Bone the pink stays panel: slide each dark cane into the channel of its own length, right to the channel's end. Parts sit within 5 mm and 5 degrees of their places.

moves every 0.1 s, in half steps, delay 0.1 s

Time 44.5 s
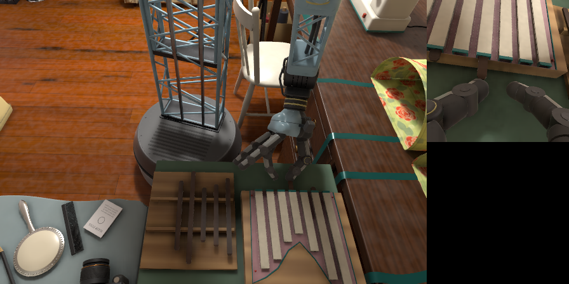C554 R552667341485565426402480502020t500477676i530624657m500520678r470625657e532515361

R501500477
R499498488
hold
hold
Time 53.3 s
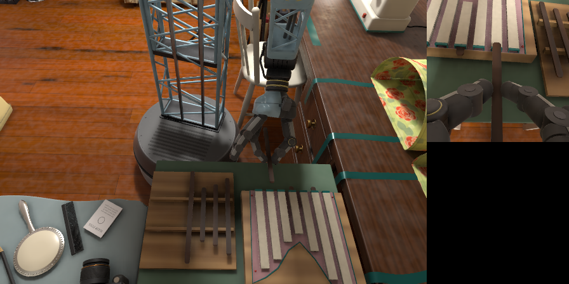C554 R543660352491564424400492505007t500483676i530600675m500512678r470594676e523514356

R496536501501502498500
R498532500
R498522499
R501508494
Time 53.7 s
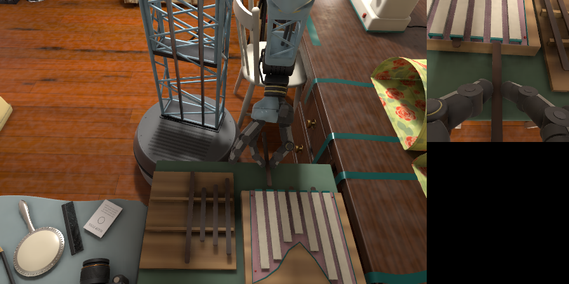C554 R542666352491565425400492506007t500483676i530600675m500512678r470594676e522519356

R500500490
R499498488
R498498484
R500500482e498492499
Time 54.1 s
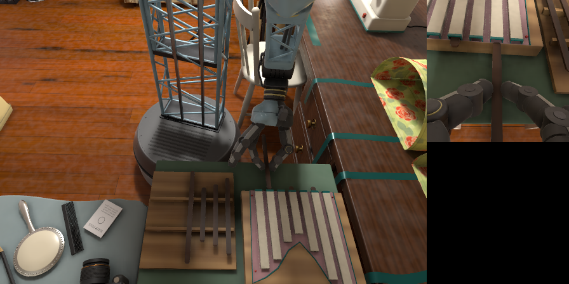C554 R542667351491565425400493506007t500483676i530600675m500512678r470594676e522520356

R501500477e495490497
R500500475e498490499
R498498482e495490497
R498498492
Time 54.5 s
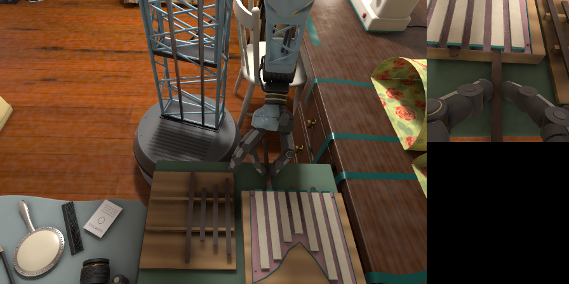C554 R542667346491565425400493506007t500483676i530600675m500512678r470594676e521518355

hold
hold
Rt500507497m500490496
Rt500502499m500497499
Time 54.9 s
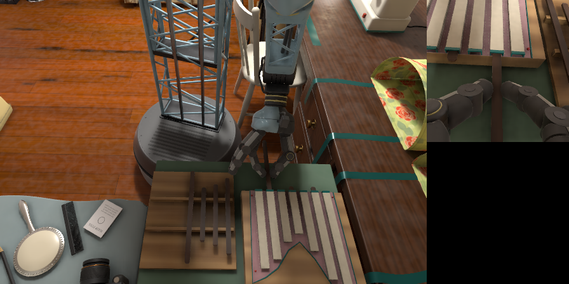C554 R542667345491565425400493505007t500483676i530600675m500512678r470594676e521518355

Rt500499500m500501500
R500500500
Rt500499500
Rt500499500m500500499
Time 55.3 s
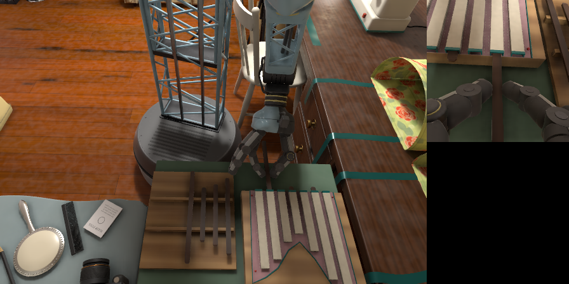C554 R542667345491565425400493505010t500481676i530600675m500515679r470594676e521518355

Rt500497500m500502500
Rt500494500i500508495m500507500r500510495
Ri500514491m500507500r500517491
Rt500497500i500518487m500504500r500520488
